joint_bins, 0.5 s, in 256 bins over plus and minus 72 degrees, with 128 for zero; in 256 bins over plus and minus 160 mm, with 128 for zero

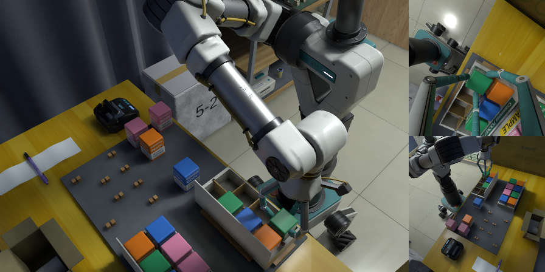R joints 132 -7 -106 101 -63 69 -92, 344 196 87, 0 -1 -100, 99 16 0, 48, tips 0 -26 198, 30 14 199, -30 14 200. Torso joints 185. Base. Camera 708 423 822, -35 -56 -75, -84 54 -1

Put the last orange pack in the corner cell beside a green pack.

131 139 130 133 131 132 130 91 128 120 129 132 132 128 125 132 128 128 128 128 128
